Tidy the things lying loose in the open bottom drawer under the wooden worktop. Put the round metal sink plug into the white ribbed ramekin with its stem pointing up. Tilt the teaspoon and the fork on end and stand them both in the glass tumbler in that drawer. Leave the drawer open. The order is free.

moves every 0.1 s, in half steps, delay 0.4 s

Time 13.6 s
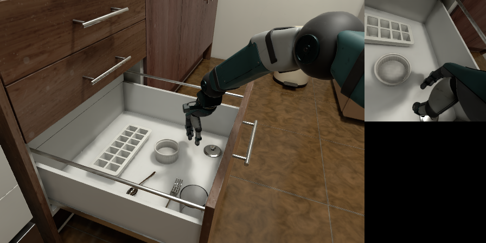C535 R521638424509596474465528589043t515522624i521569625m504592625e559528347

R501502502508488498500t500507499i500494499m500499500
R501502502505490497500t502519495i500487497m500497499
R501502502503494498500t500502500i500498500m500499500
Rt501507498i500497499m500493499
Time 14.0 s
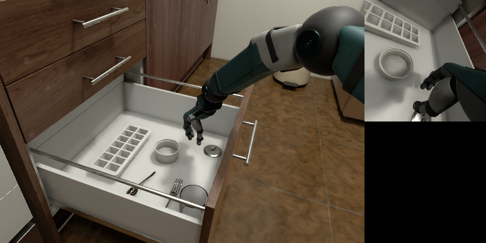C535 R522639425517598488448519583034t515524624i521569625m504577625e559527347

Rt499489503i500509502m500497501
R500498500500500500500
Rt498486502i500493500m500493501
Rt498483500i501493500m500492500
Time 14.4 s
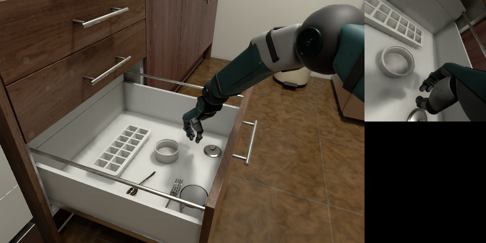C535 R522639426520598493443517580015t516535622i521560624m504572625e559526346

Rm500491500
Ri500493500m500490499
Ri499492499m500491498
Ri499493499
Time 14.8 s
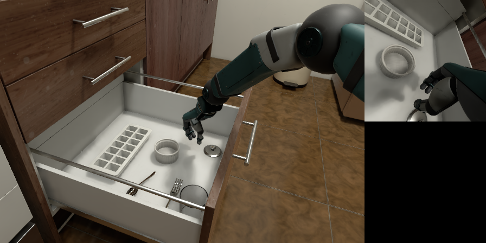C535 R522639426520598494442517580027t515525624i521566625m504568626e559526346

hold
hold
hold
hold
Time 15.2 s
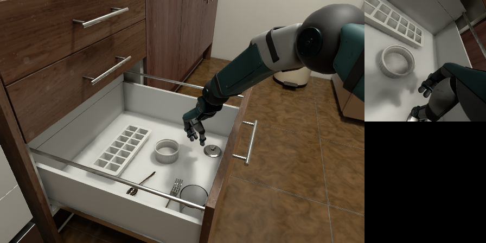C535 R522639426520598494442517580028t513512624i521555625m504555625e559526346

R511500503498498497500
R522500506494496494500
R529502510492494491500
R535504512489494490500
R540508513489494490500
R542514512489492490500
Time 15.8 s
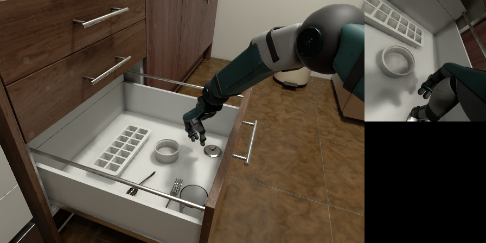C535 R523639426521598493442518580026t513511624i521552624m504552624e559526347

R537528511490494492500
R526538508492496495500
R515536505496498498500
R506528503499498498500
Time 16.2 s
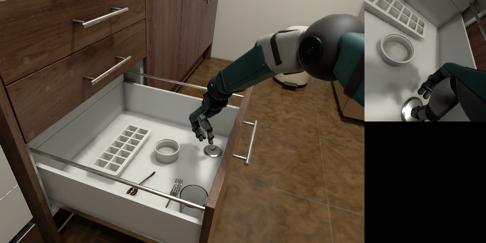C535 R530640428528595488440527576026t513511624i521552624m504552624e562530348

R503518501
R502514499
hold
hold
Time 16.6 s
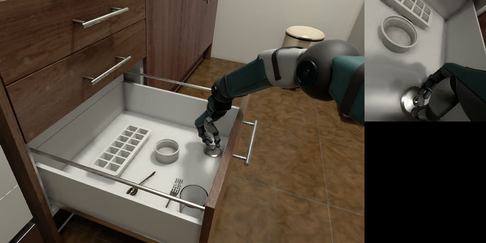C535 R536647430532593483439534572026t513511624i521552624m504552624e564540350

hold
Rt499504501m501494496
Rt499506501i500498499
Ri500497498m501494496
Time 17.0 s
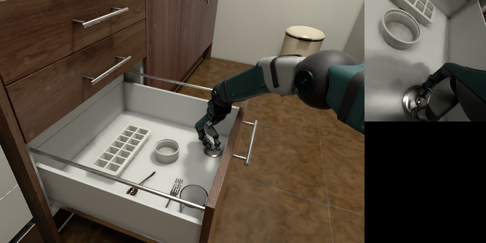C535 R537649430533593484439534572025t513511624i521551624m504552624e565543350

Rt501507501m500494496
Rt501508500m500494496
Rt500509500
hold
Rt499507499
